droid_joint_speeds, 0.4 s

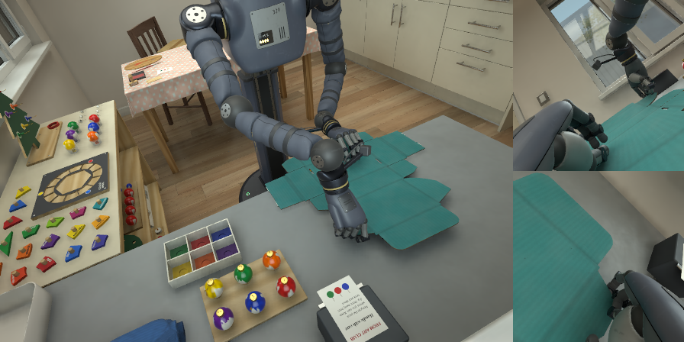R joints 55 3 -41 43 26 -68 20, 689 -89 779, -24 -2 -97, 97 9 -24, 33, tips 15 14 109, 15 80 110, 6 44 75, -10 40 66, -21 39 60. L joints -10 17 -40 100 -100 -36 108, 473 68 780, 82 -10 -57, -57 6 -82, 2, tips 16 -40 123, 21 -58 125, 4 -57 126, -13 -58 122, -28 -60 110. Torso joints 687. Base. Camera 1078 -374 1410, -74 17 -65, 36 92 -17

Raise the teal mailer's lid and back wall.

[0.00, 0.00, 0.00, 0.00, 0.00, 0.00, 0.00, 0.66, 0.000, 0.000, 0.000, 0.000, 0.000, 0.000, 0.000, 0.000, 0.000, 0.000, 0.000, 0.000, 0.000, 0.000, 0.000, 0.01, 0.01, -0.02, -0.05, -0.04, -0.03, 0.06, 0.89, -0.002, 0.009, 0.002, 0.000, 0.000, 0.000, 0.000, 0.000, 0.000, 0.000, 0.000, 0.000, 0.000, 0.000, 0.000, 0.000, 0.000, 0.000, 0.000]
